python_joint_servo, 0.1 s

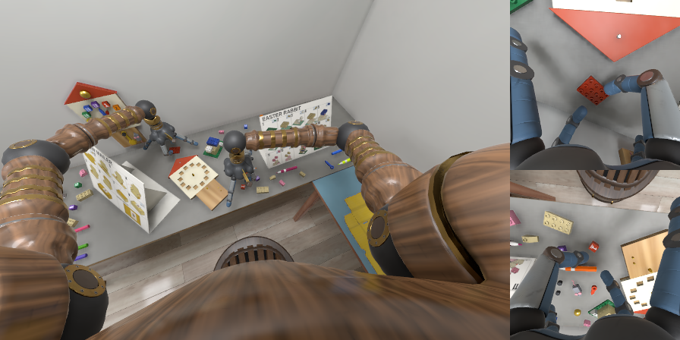R joints 33 62 -103 118 59 -93 26, 487 -8 104, 0 0 -100, 48 88 0, 39, tips 0 -30 178, 146 0 158, 0 29 179, -146 0 158. L joints 41 76 -108 65 84 -68 23, 793 363 39, 0 0 -100, -100 7 0, 51, tips 0 35 165, 144 0 159, 0 -35 165, -146 0 157. Torso joints 390. Base. Camera 103 -10 857, 48 -9 -87, -18 -98 0
right.servo_j([0.578, 1.085, -1.799, 2.067, 1.033, -1.616, 0.462])
right.gripper.move(0.039)
right.move_thumb(0.000, -0.030, 0.178)
right.move_index(0.146, 0.000, 0.158)
right.move_middle(0.000, 0.029, 0.179)
right.move_ring(-0.146, 0.000, 0.158)
left.servo_j([0.722, 1.324, -1.888, 1.127, 1.471, -1.178, 0.399])
left.gripper.move(0.051)
left.move_thumb(0.000, 0.035, 0.165)
left.move_index(0.144, 0.000, 0.159)
left.move_middle(0.000, -0.035, 0.165)
left.move_ring(-0.146, 0.000, 0.157)
torso.move(0.390)
base.move(0.000, 0.000, 0.000)

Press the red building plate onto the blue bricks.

right.gripper.move(0.040)
right.move_thumb(0.000, -0.029, 0.178)
right.move_ring(-0.145, 0.000, 0.158)
left.servo_j([0.705, 1.304, -1.883, 1.080, 1.469, -1.170, 0.372])
left.move_index(0.147, 0.000, 0.157)
